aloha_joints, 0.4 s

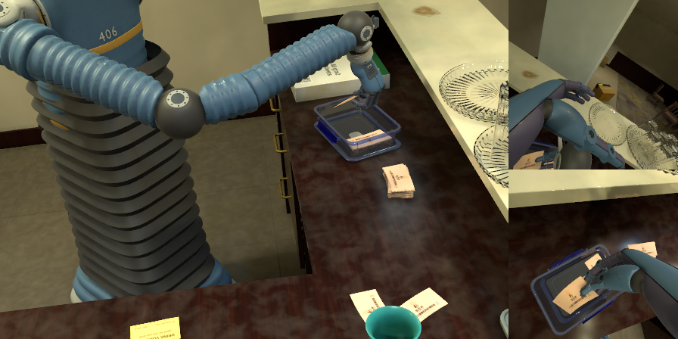R joints 74 -10 -76 69 -111 88 -96, 621 396 896, -58 25 -77, 80 -1 -60, 0, tips 15 36 144, 23 49 142, 6 48 141, -10 47 137. L joints 74 64 -52 134 -153 105 -24, 670 364 1257, 92 -18 -34, -14 -98 13, 116, tips 15 27 139, 23 -111 142, 6 -111 142, -11 -111 137. Torso joints 366. Camera 1545 -929 1755, -60 58 -55, 74 66 -11
[1.299, 1.123, -0.901, 2.346, -2.665, 1.826, -0.417, 1.00, 0.015, 0.027, 0.139, 0.023, -0.111, 0.142, 0.006, -0.111, 0.142, -0.011, -0.111, 0.137, 1.292, -0.172, -1.320, 1.202, -1.939, 1.531, -1.678, 0.00, 0.015, 0.036, 0.144, 0.023, 0.049, 0.142, 0.006, 0.048, 0.141, -0.010, 0.047, 0.137, 0.366]

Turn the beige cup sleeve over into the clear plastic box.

[1.299, 1.123, -0.900, 2.346, -2.664, 1.825, -0.417, 1.00, 0.015, 0.027, 0.139, 0.023, -0.111, 0.142, 0.006, -0.111, 0.142, -0.011, -0.111, 0.137, 1.313, -0.176, -1.399, 1.162, -1.853, 1.479, -1.645, 0.00, 0.016, 0.048, 0.143, 0.021, 0.040, 0.138, 0.006, 0.045, 0.140, -0.010, 0.045, 0.136, 0.365]
